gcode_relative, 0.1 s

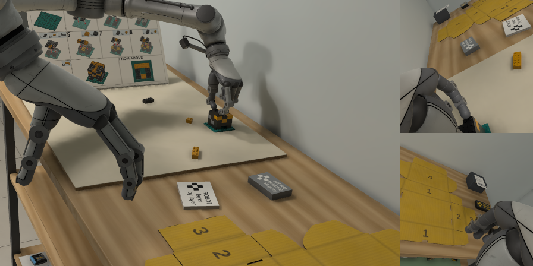R 491 -402 279, 0 0 -100, 100 0 0, 104, tips 9 -10 133, 25 112 135, 7 113 135, -11 113 131. L 688 432 59, -7 -8 -99, -58 81 -3, 14, tips 16 -29 121, 22 -70 122, 7 -49 68, -12 -47 61. Base. Camera 619 -997 598, 2 92 -39, 100 2 8

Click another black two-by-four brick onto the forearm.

T1 G91 G1 X0.1 Y0.7 Z0.2
T2 G91 G1 X0.4 Y0.5 Z3.8 A-0.3 B0.5 C0.0 S0.0
